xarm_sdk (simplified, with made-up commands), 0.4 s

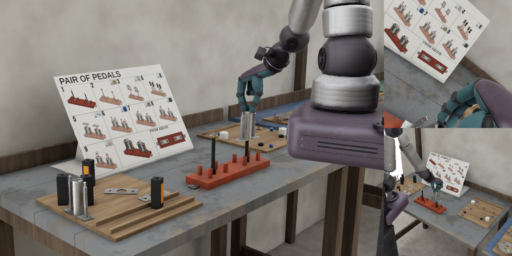R 341 -219 981, 6 -3 -100, 93 -35 7, 6, tips 15 36 124, 24 58 125, 6 57 124, -10 40 66, -21 39 60. Base. Camera -82 1117 1261, 40 -89 -24, -91 -41 1
arm.set_servo_cartesian([341.1, -219.1, 981.4, 176.1, 0.3, 69.3])
arm.set_gripper_position(52)
arm.move_thumb(15.0, 36.2, 124.2)
arm.move_index(23.7, 57.6, 125.4)
arm.move_middle(6.2, 56.5, 124.1)
arm.move_ring(-9.9, 40.4, 65.7)
arm.move_little(-21.1, 39.4, 59.8)
base.move(0.0, 0.0, 0.0)

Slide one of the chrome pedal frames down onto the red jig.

arm.set_servo_cartesian([338.6, -219.0, 951.5, 176.6, 0.3, 69.0])
arm.set_gripper_position(74)
arm.move_thumb(15.0, 35.8, 124.7)
arm.move_index(23.7, 57.6, 125.5)
arm.move_middle(7.0, 60.4, 126.9)
arm.move_ring(-9.6, 40.3, 65.7)
arm.move_little(-21.4, 39.4, 59.9)
base.move(0.0, -0.1, 0.0)
